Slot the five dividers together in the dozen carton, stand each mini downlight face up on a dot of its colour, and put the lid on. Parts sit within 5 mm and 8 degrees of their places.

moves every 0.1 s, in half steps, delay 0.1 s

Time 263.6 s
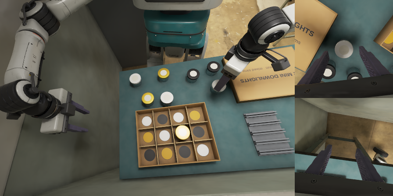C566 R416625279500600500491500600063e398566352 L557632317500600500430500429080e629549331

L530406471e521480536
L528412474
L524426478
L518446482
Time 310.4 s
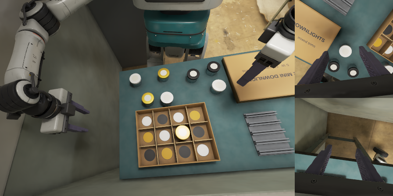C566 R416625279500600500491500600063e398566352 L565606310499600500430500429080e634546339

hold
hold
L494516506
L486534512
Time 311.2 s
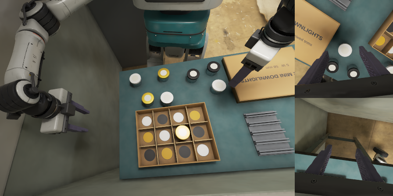C566 R416625279500600500491500600063e398566352 L561617313500600500430500429080e633547336

L474586526
L480574518
L488556512e482512478
L494538506e490506488
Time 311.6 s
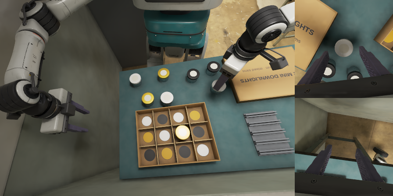C566 R416625279500600500491500600063e398566352 L556635319501600500430500429080e628550329

L498520502
hold
hold
hold
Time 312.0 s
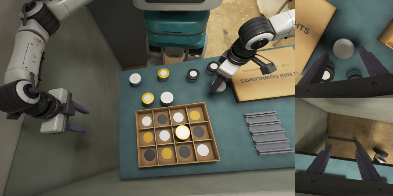C566 R416625279500600500491500600063e398566352 L555641320500600500430500429080e626551327

hold
L504484494
L510466490
L518448484
L522430478
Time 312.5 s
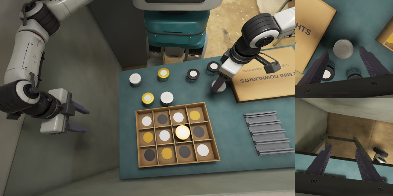C566 R416625279500600500491500600063e398566351 L556637319500600500430500429080e628550329

L526414474
L530406471e517480532
L528412474
L524424478
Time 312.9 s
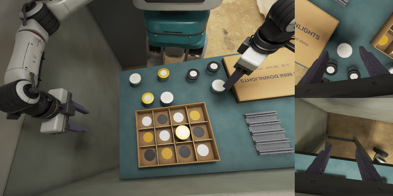C566 R416625279500600500491500600063e398566351 L561619313500600500430500429080e633548337

L518446484
L512464488
L506482494
hold
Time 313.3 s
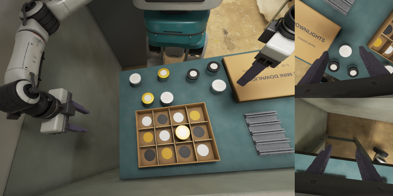C566 R416625279500600500491500600063e398566352 L565606310499600500430500429080e634546339

hold
hold
hold
L494516504
L486532512
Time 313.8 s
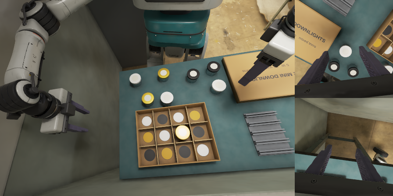C566 R416625279500600500491500600063e398566352 L565606310500600500430500429080e634546339

L478552520
L472570526e488504482
L469586531e482504474
L469592533e477506468
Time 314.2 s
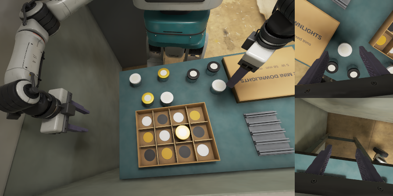C566 R416625279500600500491500600063e398566352 L560619314500600500430500429080e633547336

L474586526e477514466
L480572518e481518470
L488556510e486516478
L496540506500502500500
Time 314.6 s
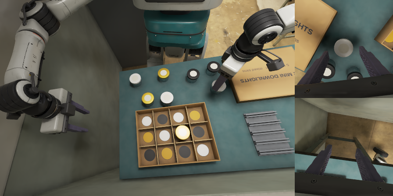C566 R416625279500600500491500600063e398566352 L555637319500600500430500429080e627549329

L498520502
hold
hold
hold
hold
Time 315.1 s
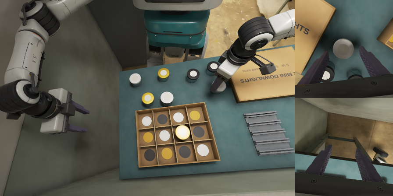C566 R416625279500600500491500600063e398566352 L555641320500600500429500429080e626551327

L506484496
L510466490
L516448484
L522430480
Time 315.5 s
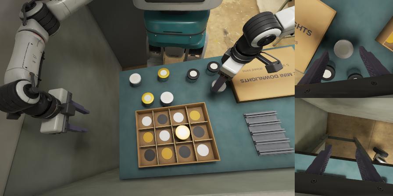C566 R416625279500600500491500600063e398566352 L556636318500600500429500429080e627550329

L528414474
L529406469e521482534
L528412474e512482526
L524424478e506486518
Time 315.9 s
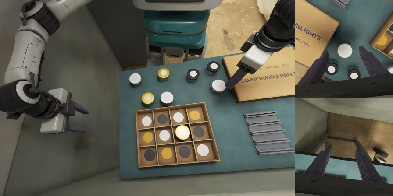C566 R416625279500600500491500600063e398566352 L562617313500600500429500429080e633547337

L518446482e502488510
L510464488
L506482494
hold
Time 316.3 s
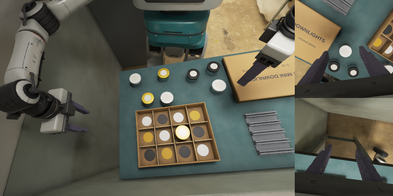C566 R416625279500600500491500600063e398566352 L565606309500600500429500429080e634545339

hold
hold
L494516506
L486532512
L478552520
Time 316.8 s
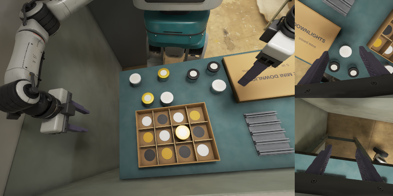C566 R416625279500600500491500600063e398566351 L565607310500600500429500429080e634545339

L472570526
L469586531
L469592533500498502500e479506470
L474586526
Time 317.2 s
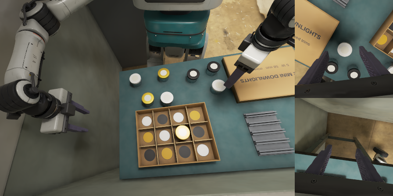C566 R416625279500600500491500600063e398566351 L559622315501600500429501429080e631547334

L480572520
L488556512
L494540504
L498520502
